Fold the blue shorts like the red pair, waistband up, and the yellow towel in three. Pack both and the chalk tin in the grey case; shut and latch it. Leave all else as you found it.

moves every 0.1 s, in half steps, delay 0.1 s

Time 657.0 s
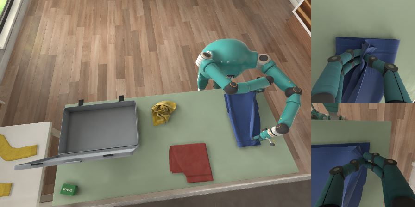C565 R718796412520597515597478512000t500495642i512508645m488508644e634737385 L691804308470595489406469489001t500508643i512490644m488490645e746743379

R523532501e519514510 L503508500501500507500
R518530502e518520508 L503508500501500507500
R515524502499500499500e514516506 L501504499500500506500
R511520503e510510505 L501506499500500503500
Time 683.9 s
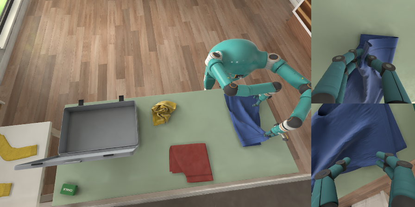C565 R704785383499600500550500586060t500461645i512538646m488539647e630730379 L706788313483598488402482488000t500508646i512494647m488496647e762731379

R538506525500530500500t500501500 L504504502500500503500
R538506525501530499500t500504500i500497500m500497500 L506506500
R537506523501530499500t500501500i500499500m500499500 L504506499499500501500
R535508525500530500500t500499500m500499500 L503506500497500503500
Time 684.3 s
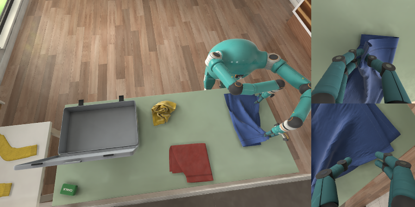C565 R712786388500600500569500573055t500464645i512536647m488536647e639730381 L707789313481597488403480488000t500508646i512494647m488496647e764732380

R535510525500530500500t500499500e535490515 L503506500
R534514523500530500500i500499500e535492515 L506506500498500504500
R533514522499530499500t500501500e533500513 L504504499
R533518522499530499500m500499500 L503504500497500503500
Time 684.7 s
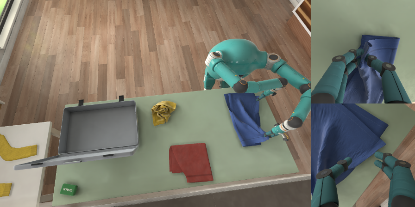C565 R720789394500600500584500555054t500464645i512535647m488535647e647728384 L708790313479597486403478488000t500508646i512494647m488496647e766733380

R531520523500530500500 L503506500
R530520522500530500500i500499500m500498500 L503506500499500501500
R530524522500530500500m500499500 L501508499497500503500
R526522520500528500500i500499500m500499500 L501508499
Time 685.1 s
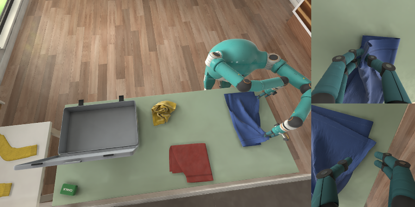C565 R727793399500600500594500534052t500465645i512534647m488535647e654730387 L709791313478596485404476488000t500508646i512494647m488496647e768733381

R523520517499524499500 L503506500500498503500
R518516514500520497500 L503504500
R512512511501514499500 L501502499499500501500
R507506505500508500500
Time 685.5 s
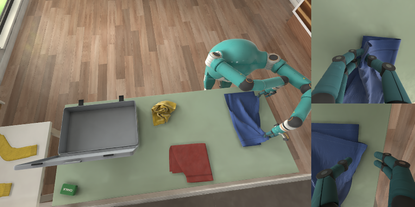C565 R732797403500600500599500516052t500465645i512534647m488534647e659732389 L709793313477596484404474488000t500508646i512494647m488496647e769734382

hold
R500500500
hold
Rt500501500m500499500
R497504500500504503500t500504499i500497499m500497499
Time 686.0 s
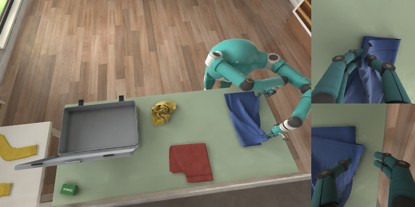C565 R733798403500600500599500512052t500465645i512534647m488534647e660733390 L709793313476596483404474488000t500508646i512494647m488496647e769734382

R496510498500510506500t500502500i500498500m500498500
R496514498501516507500t500504500i500497500m500497500
R493518498501520510500t500501500
R490520498502524511500t500504500i500497500m500497500e512506508
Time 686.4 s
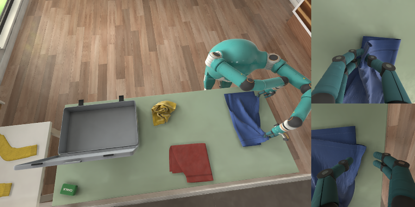C565 R732800403497600500600503505047t500468645i512532646m488532647e661734391 L709793313476596483404474488000t500508646i512494647m488496647e769734382

R490522498501526513500t500501500i500499500m500499500e514504509
R490522498501524513500t500503500i500498500m500498500
R492520497501522510500t500500501i500500501m500499500
R493516498501518507500t500499500i500499500
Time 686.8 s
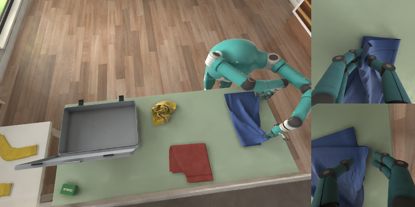C565 R730805403487599502598513487042t500470645i512530646m488530647e664735392 L709793313476596483404474488000t500508646i512494647m488496647e769734382

R494512500500514506500t500499500
hold
hold
hold
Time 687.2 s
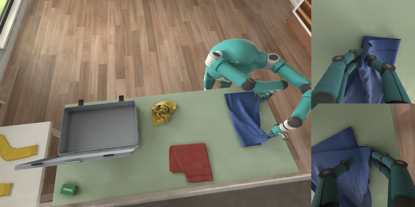C565 R729807402483599504596517477042t500470645i512529646m488529647e665737393 L709793313476596483404474488000t500508646i512494647m488496647e769734382

R500500500501500501500
R500502500
R500504500500500500500
hold
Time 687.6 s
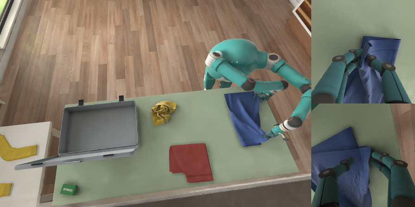C565 R729807402483598505596518477042t500470645i512529646m488529647e666737393 L709793313476596483404474488000t500508646i512494647m488496647e769734382

R500502500
R500502500
R500502500
R500502500
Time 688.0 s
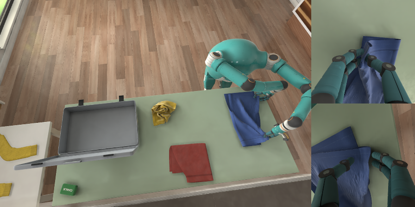C565 R729808402483598504596518477042t500470645i512529646m488529647e666738393 L709793313476596483404474488000t500508646i512494647m488496647e769734382

R500502500
R499504501
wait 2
R499502501500500497500
R497502500499500496500
R497502500499500496500m500501500
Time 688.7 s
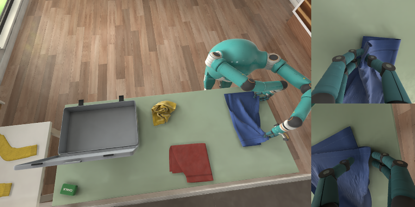C565 R729808402484599504596516477042t500470645i512529646m488529646e665738392 L709793313476596483404474488000t500508646i512494647m488496647e769734382

R499502501499500496500
Rt500504499i500498500m500497500
Rt500509498i500494499m500493499
R500500500501500501500t500517495i500487497m500487497
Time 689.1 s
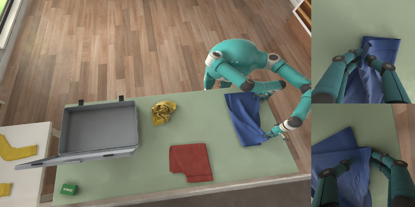C565 R728808402487599503596513477041t500471645i512528646m488529646e663737391 L709793313476596483404474488000t500508646i512494647m488496647e769734382

R501500499501500504500t500518494i500485496m500485496
Rt500522491i500481494m500481494
R500500500500500503500t500515495i500487496m500487496
R500500500t500506499i500493499m500493499
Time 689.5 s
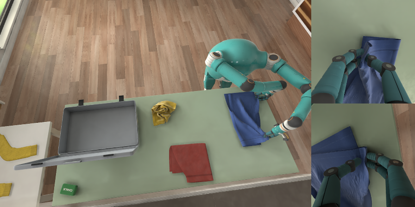C565 R728809402486599504596515477006t500490639i512513643m488513643e664738392 L709793313476596483404474488000t500508646i512494647m488496647e769734382

R503500500500500503500t500499503i500499502m500498502
Rt500496504i500501502m500500502
R501500501501500501500t500496504i500501502
R501500499t500496503m500502501
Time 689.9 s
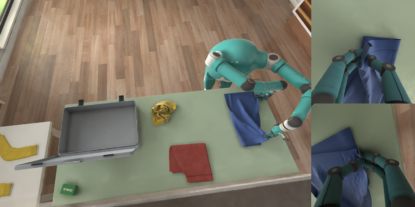C565 R729809402484599504596517477000t500494640i512509643m488509643e665738393 L709793313476596483404474488000t500508646i512494647m488496647e769734382

R503500497m500501501
R504500499i500500501
R503498500t500500501m500500501
R503498500t500505498i500496499m500496499
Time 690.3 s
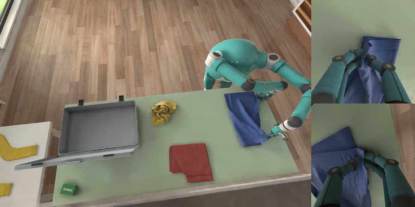C565 R729809402483599504596517477003t500490643i512510645m488510645e666738393 L709793313476596483404474488000t500508646i512494647m488496647e769734382

R504498499t500497502i500502501m500502501
Rt500502500i500498500m500499500
Rt500504499i500497499m500497499
Rt500496502i500503502m500503502
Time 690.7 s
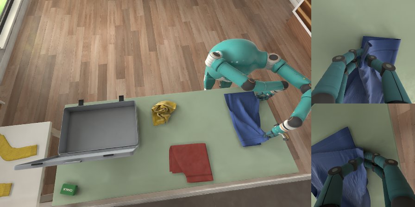C565 R730808402483599504596517477003t500490644i512510645m488510645e666738394 L709793313476596483404474488000t500508646i512494647m488496647e769734382

R500502500i500504502
R500504500t500492503
R500504500t500497501
R500504500t500502500i500498500m500498500
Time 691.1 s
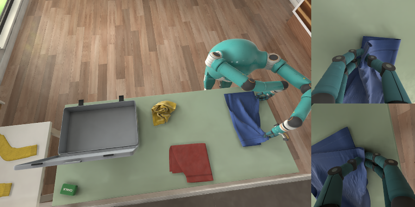C565 R730808402484599504596517477008t500487645i512512647m488512647e666738394 L709793313476596483404474488000t500508646i512494647m488496647e769734382

R501502499t500506500i500494500m500494500
R503502500
Rt500505500i500494500m500494500
R501500499t500506500i500494500m500494500
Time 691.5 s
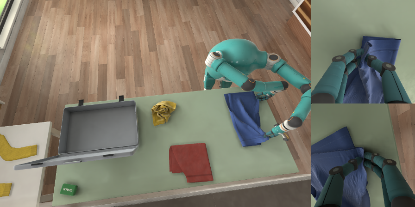C565 R730809402484599504596517477001t500490646i512508647m488508647e667739394 L709793313476596483404474488000t500508646i512494647m488496647e769734382

Ri500494500m500494500
Rt500507499i500494499m500493499
Rt500510495i500492496m500491496
Rt500522488i500483491m500483491
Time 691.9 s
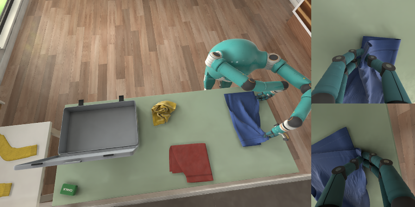C565 R731809402483599504596517477000t500492647i512505648m488506648e667739394 L709793313476596483404474488000t500508646i512494647m488496647e769734382

Rt500531481i500476486m500475486
Rt500531480i500475486m500475486
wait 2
R496494504500498497500 L499496499
R493484507500496497500 L496492498499500501500
R488474511502494496500 L493486498496500501500
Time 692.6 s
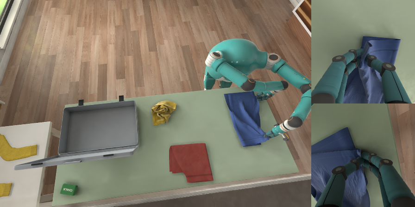C565 R730808402485599504596516478000t500494646i512504647m488505648e666738393 L709793312476596483404474488000t500508646i512494647m488496647e769734382

R485470513500494494500 L493482498496498501500
R481464514502492493500 L490480498496498501500
R479462516502490493500 L489480497496498501500
R478460514502490493500 L488480495496500501500
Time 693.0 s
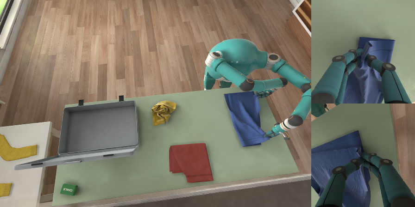C565 R726801405489599504598512483000t500494646i512504647m488505648e661734390 L707789312475595480405473488000t500508646i512494647m488496647e769733382

R475460514502490493500 L486480496494500502500
R475462514502490493500e461472486 L486480496494498502500
R474462513502490493500 L483480496496498501500
R474462510503490492500 L480480496496500501500
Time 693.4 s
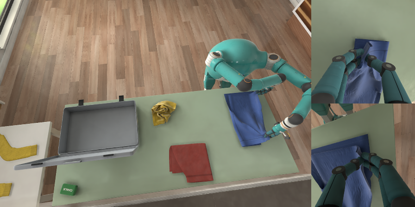C565 R721792408494600504599506491000t500494646i512504647m488505648e653729387 L704784311474594476405471488000t500508646i512494647m488496647e768731382

R471462507503490492500 L482480495494498502500
R470464505502492493500 L479480495494498502500
R469464504500492497500 L478478496496498501500
R467464502500494500500 L476478494494498500500
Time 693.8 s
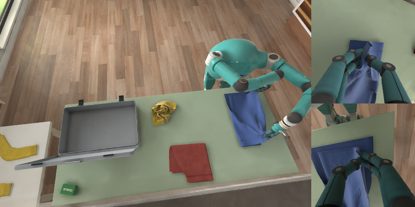C565 R715784410500600505600500498000t500494646i512504647m488505648e645725384 L699780310473592472406469488000t500508646i512494647m488496647e766729381

R466466501500496500500 L473478494494498500500
R465468499500496500500 L473478494494498500500
R465468499500496500500 L472478493
R465468499501496501500 L471478494496500501500
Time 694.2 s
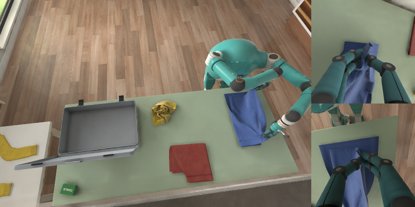C565 R707777410500600505600500502000t500494646i512504647m488505648e638721383 L694775309474591468406469488000t500507646i512494647m488496647e763727380

R463470498501496501500e465480499 L471478494494498500500
R462470499500496500500 L468478494494498500500
R462470499500496500500 L468480494494498500500
R462472496 L468482494
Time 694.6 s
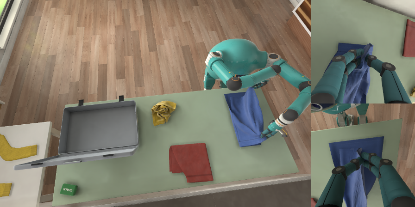C565 R699770409500600505600500505000t500494646i512504647m488505648e630718382 L687770307475590465406469488000t500507646i512494647m488496647e757725379

R460474498501496501500 L468482494496498498500
R460474498 L466482495494498500500
R460474498500496500500 L466484495494498500500
R460476498500496500500 L468486494494500500500
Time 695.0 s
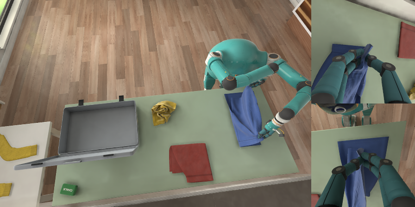C565 R690764409500600505600500507000t500494646i512503647m488505648e621716382 L680767306475589461406469488000t500507646i512494647m488496647e751723378

R459476499501496501500 L468488494494500500500
R458476498501496501500 L468490494494498500500
R459476496500496500500 L466492495
R456478496 L465494497496498498500
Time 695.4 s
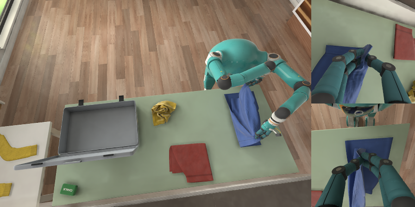C565 R681759408499600505599500511000t500494646i512503647m488505648e613714383 L673764305476588458406469488000t500507646i512494647m488496647e745722377

R456478496500496500500e455492510 L466496495494498500500e469490498
R458480498 L466500495
R458480498 L469504495497500500500
R456482496 L469506495
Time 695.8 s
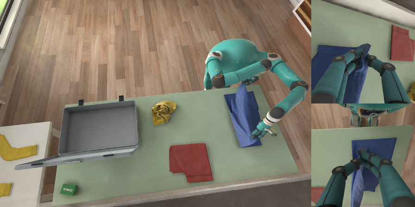C565 R671754407500600505599500513000t500494646i512503647m488505648e603713384 L665764304477587456406469488000t500507646i512494647m488496647e738721377

R455482497 L469508495497498500500
R455484497 L468512497
R456484496 L469514495497500500500
R458486495 L470514497497500500500
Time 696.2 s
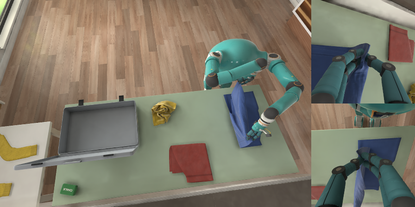C565 R662751407500600505599500513000t500494646i512503647m488505648e594713387 L658766303477586454406469488000t500507646i512494647m488496647e731722376

R462488496 L476512497
R469490498 L480512496
R479494497 L485510498
R489496499 L492506500
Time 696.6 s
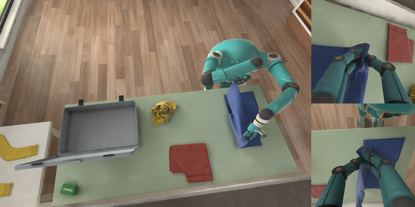C565 R654748406499600505599500513000t500494646i512503647m488505648e586714390 L653769302478586454406469488000t500507646i512494647m488496647e726724376

hold
hold
hold
hold
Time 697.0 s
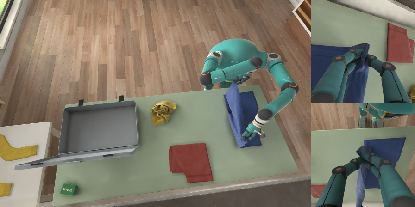C565 R653748406499600505599500513000t500494646i512503647m488505648e584714390 L653769302478586453406469488000t500507646i512494647m488496647e724725376

hold
hold
hold
hold
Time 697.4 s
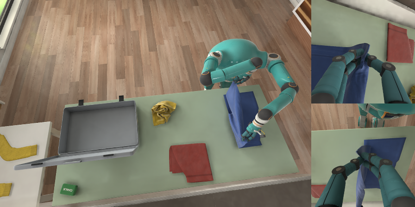C565 R653748406499600505599500513000t500494646i512503647m488505648e584714390 L652769302478586453406469488000t500507646i512494647m488496647e725725376

hold
hold
hold
hold
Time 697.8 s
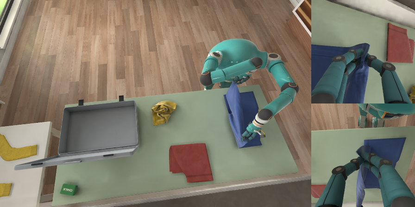C565 R653748406499600505599500513000t500494646i512503647m488505648e584714390 L653769302478586453406469488000t500507646i512494647m488496647e725725376

hold
R497494500
R494488500e494490508 L501498499
R493484501e488484513 L503498500
R493480501499500499500e486480518 L504498502
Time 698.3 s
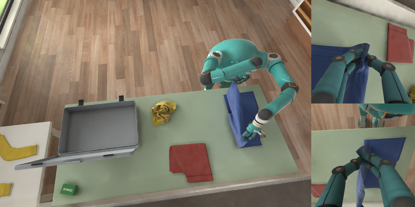C565 R652747406499600505599500513000t500494646i512503647m488505648e584713391 L653769302478586454406469488000t500507646i512494647m488496647e725725376

R489476499e485476522 L506498500
R487472501e486478520 L506498500
R486472502497500500500 L506500500503500500500
R486474502 L508500500
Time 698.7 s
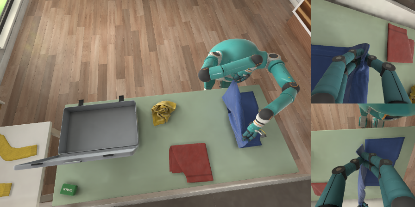C565 R650742406500600504599500513000t500494646i512503647m488505648e581709395 L654769303478586453406469488000t500507646i512494647m488496647e726724376

R487476501497500500500 L514498501503502500500
R490482501496500498500 L521500503503502500500
R499500501497500500500 L523502501
R507518502501500501500 L520504501503500500500
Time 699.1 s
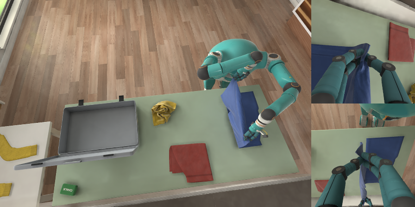C565 R647737406501600501599499513000t500494646i512503647m488505648e579707397 L657769303477587456406469489000t500507646i512494647m488496647e729724376

R510526502504500502500 L516504499
R508528500 L513504499
R508526500 L510502499
R508522503503500500500 L508502500
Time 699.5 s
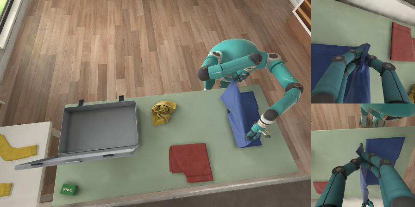C565 R649742406500600503599500513000t500494646i512503647m488505648e580709396 L660770303477587457406469488000t500507646i512494647m488496647e732724375

R507518502 L506502500
R506514500
L503500500
hold
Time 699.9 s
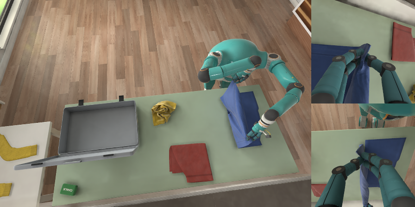C565 R651746406500600504599500513000t500494646i512503647m488505648e581711394 L662770303477587457406469488000t500507646i512494647m488496647e733724375

hold
R500500500
hold
hold
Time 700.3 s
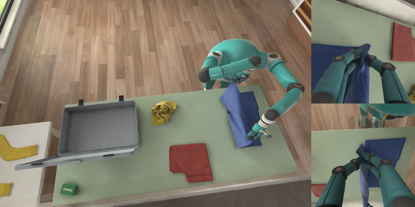C565 R651746406500600504599500513000t500494646i512503647m488505648e581711394 L662770303477587457406469488000t500507646i512494647m488496647e734724375

hold
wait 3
R510500502 L504500499501502501500
R521502503 L511502501
R530504503 L517504501501500501500
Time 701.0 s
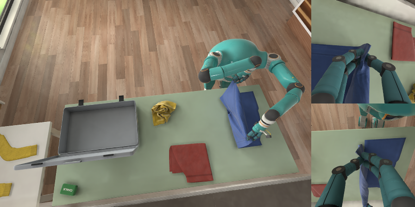C565 R652746407500600504599500513000t500494646i512503647m488505648e582711394 L662770303476587458406469489000t500507646i512494647m488496647e734725375

R535506503 L521506503503500503500
R541510504503502500500 L524506503503502503500
R547512504 L527506503503502503500
R548512506e545492487 L525508504504502502500
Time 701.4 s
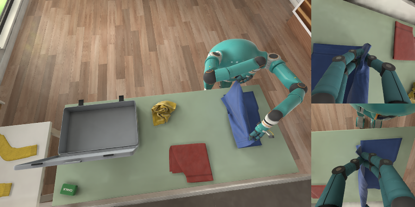C565 R660748407499600505599500512000t500494646i512503647m488505648e589710390 L667771304474588459406467489000t500507646i512494647m488496647e739725375

R545512505501500499500e540492491 L524510503504500502500
R545516505 L524510503504500504500
R545518505503500500500 L527512503504502504500
R544518504 L527510503503502503500
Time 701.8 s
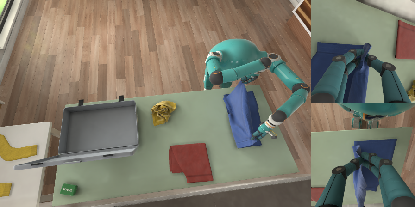C565 R670751409499600506599500512000t500494646i512503647m488505648e599709388 L673773305472588462407465488000t500507646i512494647m488496647e745727376

R544518504 L524512503503502503500
R544520504501500499500 L523514501503502503500
R542522505 L524514503503502503500
R542522505 L524512503504500504500
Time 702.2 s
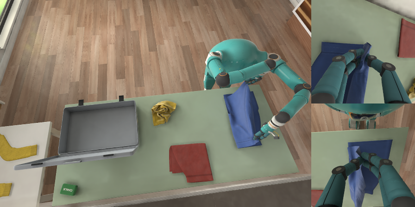C565 R680756409499600508599500512000t500494646i512503647m488505648e609710385 L678776305469588464408463489000t500507646i512494647m488496647e751729376

R542522505501500501500 L524514503505502503500
R541526504e540504497 L523516501505502503500
R539528505501500499500 L521518503505502503500
R537528505 L521518503504502502500
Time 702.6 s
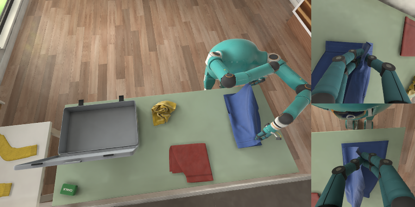C565 R689761411498600509599501512000t500494646i512503647m488505648e618711384 L683779306467588468408461489000t500507646i512494647m488496647e756731377

R535530503 L520518501504502502500
R535532503 L520518501507502502500
R535534503 L520520501507502502500
R535536503 L518520502505502503500
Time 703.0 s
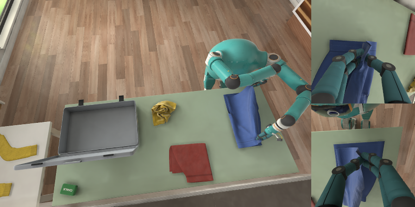C565 R697768411499600509599500512000t500494646i512503647m488505648e626714383 L687783306465589472409461489000t500507646i512494647m488496647e759733377

R532536503 L518522502504502502500
R530536503 L517522501504504502500
R530536503 L515522502505504503500
R530538503e528514502 L515522502505502503500
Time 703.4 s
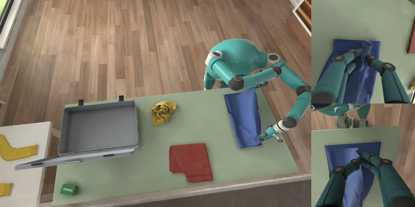C565 R704776412499600509599500512000t500494646i512503647m488505648e633718383 L691788307463590476409459489000t500507646i512494647m488496647e762736378

R528540504e530514503 L517522501504502502500
R527540503500500500500e524520500 L516524499504502502500
R525540501e528522502 L514524501505502503500
R524540503501500501500e525522501 L513522502505502503500
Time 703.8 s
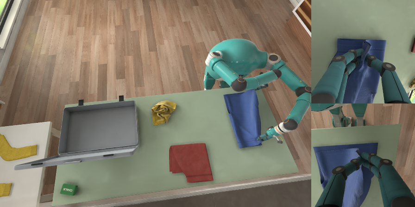C565 R710784413499600510599500512000t500494646i512503647m488505648e640722383 L694793307461590480410458489000t500507646i512494647m488496647e763740378

R522540504e527522503 L513524502506502500500
R522542504 L514524501506502500500
R521544503500500503500 L511526501
R520544501498500504500 L511526501503502500500
